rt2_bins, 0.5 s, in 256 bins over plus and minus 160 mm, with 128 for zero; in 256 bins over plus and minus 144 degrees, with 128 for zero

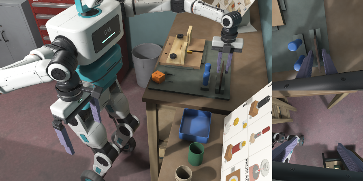R 346 -448 1101, 0 0 -100, 0 -100 0, 128. L 611 247 956, 0 0 -100, 98 20 0, 28. Base. Camera 775 -795 1707, -41 64 -65, 87 48 -7

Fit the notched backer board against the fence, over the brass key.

0 128 128 128 128 128 128 0 128 128 125 128 128 128 255 128 128 128
